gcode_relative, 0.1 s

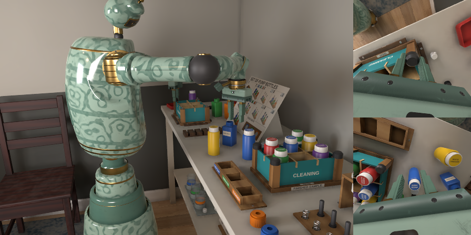R 498 -215 992, 0 0 -100, -50 86 0, 40. L 394 592 910, 0 1 -100, 57 82 1, 31. Base. Camera 79 -1315 1325, 16 95 -27, 98 -17 -4

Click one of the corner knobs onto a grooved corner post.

T2 G91 G1 X0.0 Y0.0 Z0.0 A0.1 B-0.2 C0.1 S43.6
